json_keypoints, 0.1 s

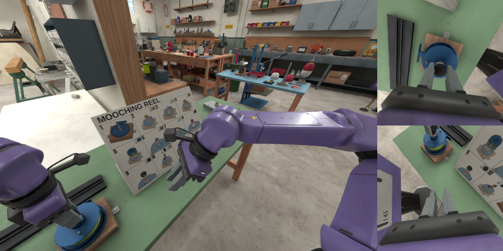R 334 -29 162, -1 59 -81, 100 1 0, 18. L 336 241 115, 0 0 -100, -80 -60 0, 30. Base. Camera 137 -23 495, 79 -20 -59, -25 -97 0
{"right": {"points": [335.3, -99.0, 259.1, 314.9, -29.0, 161.9, 353.2, -28.5, 161.7]}, "left": {"points": [335.5, 241.5, 234.7, 315.6, 226.2, 114.8, 355.5, 256.2, 114.7]}, "base": [0.0, 0.0, 0.000]}

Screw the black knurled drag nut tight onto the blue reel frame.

{"right": {"points": [334.1, -97.6, 259.8, 313.8, -27.8, 162.5, 352.1, -27.3, 162.3]}, "left": {"points": [334.3, 243.1, 234.7, 313.7, 241.8, 114.7, 354.6, 243.8, 114.6]}}
